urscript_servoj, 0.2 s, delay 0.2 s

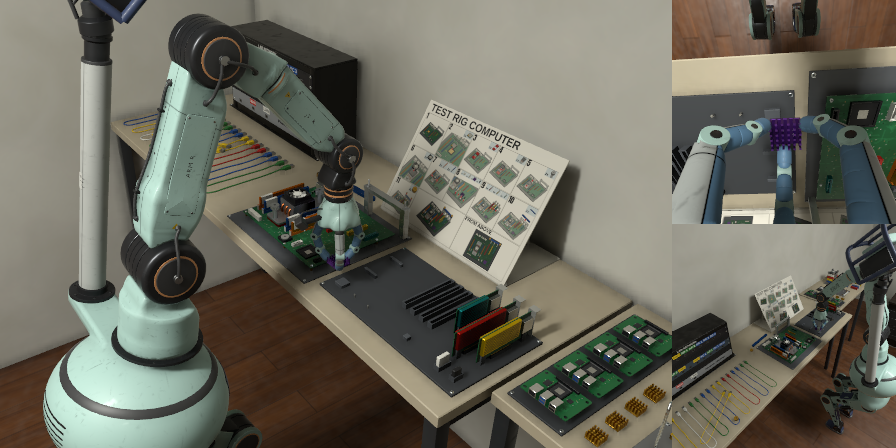R joints 2 2 126 0 40 -58, 339 -12 60, 1 -1 -100, 55 84 0, 36, tips 0 -25 146, 25 14 146, -20 12 146. Torso joints 156. Base. Camera -385 -991 891, 50 69 -52, 81 -59 0
servoj([0.0276, 0.0389, 2.2064, -0.0038, 0.6942, -1.0134])
rq_move(191)
set_thumb([0.000, -0.025, 0.146])
set_index([0.025, 0.014, 0.146])
set_middle([-0.020, 0.012, 0.146])
set_torso([0.156])
set_base([0.000, 0.000, 0.0000])

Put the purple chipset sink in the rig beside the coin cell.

servoj([-0.2169, 0.0546, 2.1905, -0.0638, 0.7016, -0.7697])
rq_move(217)
set_thumb([0.000, -0.014, 0.142])
set_index([0.007, 0.003, 0.138])
set_middle([-0.006, 0.007, 0.140])
